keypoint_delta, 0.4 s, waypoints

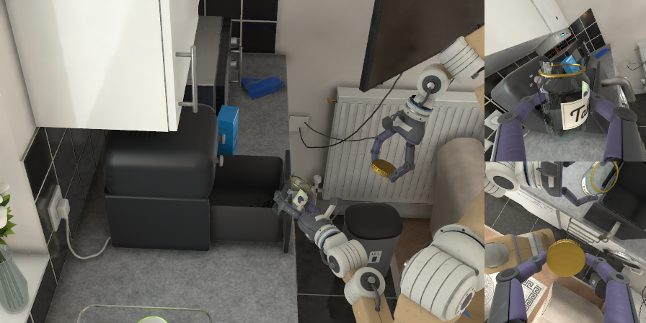R 360 921 1066, -31 94 -15, -44 0 90, 53, tips 0 -34 146, 0 35 146. L 144 1012 1051, -45 10 89, 78 52 34, 61, tips 0 38 146, 0 -40 146. Camera 1256, 2 65 76, 100 -2 0

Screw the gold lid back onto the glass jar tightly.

R451535460493501513505500487t500530490i500458483 L555546449526485503536518524t500470492i500544485
